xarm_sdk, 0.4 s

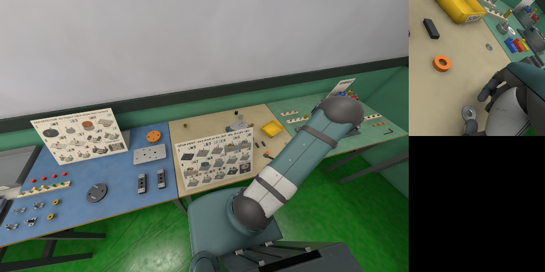R 301 -372 9, 0 0 -100, 51 -86 0, 19, tips 16 23 107, 17 71 107, 6 43 74. Base. Camera 13 157 818, 59 -12 -80, -20 -98 0
arm.set_servo_cartesian([300.5, -372.4, 8.8, -179.9, -0.1, 30.8])
arm.set_gripper_position(170)
arm.move_thumb(16.4, 22.9, 106.6)
arm.move_index(16.8, 70.9, 107.4)
arm.move_middle(6.2, 43.3, 73.8)
base.move(0.0, 0.0, 0.0)

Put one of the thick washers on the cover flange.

arm.set_servo_cartesian([300.8, -372.6, -4.8, -180.1, -0.1, 30.9])
arm.set_gripper_position(166)
arm.move_thumb(16.5, 22.8, 106.6)
arm.move_index(16.5, 70.9, 107.3)
arm.move_middle(6.3, 43.3, 73.9)
